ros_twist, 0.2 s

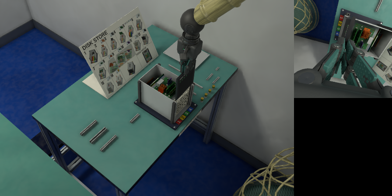R 626 -258 327, -1 -4 -100, 83 -56 1, 5. Base. Camera 699 627 1187, 6 -63 -77, -99 -10 0

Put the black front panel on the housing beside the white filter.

twist: {linear: {x: -0.003, y: -0.006, z: -0.023}, angular: {x: 0.02, y: -0.02, z: 0.00}}
gripper: {position: 0.000}
cmd_vel: {linear: {x: 0.000, y: 0.000}, angular: {z: 0.00}}
